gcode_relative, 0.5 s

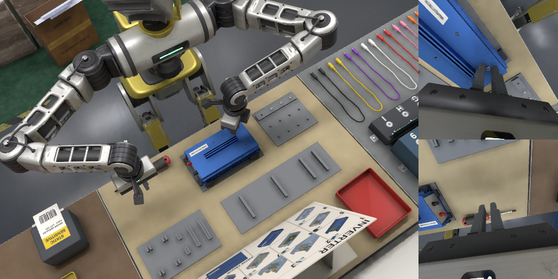R 368 -250 120, 0 0 -100, 5 -100 0, 11. L 313 90 72, 0 0 -100, -63 77 0, 14. Base. Camera 835 -209 1155, -43 17 -89, 48 87 -7

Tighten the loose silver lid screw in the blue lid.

T2 G91 G1 X0.1 Y-0.1 Z0.0 A-0.1 B-0.1 C-2.2 S0.0
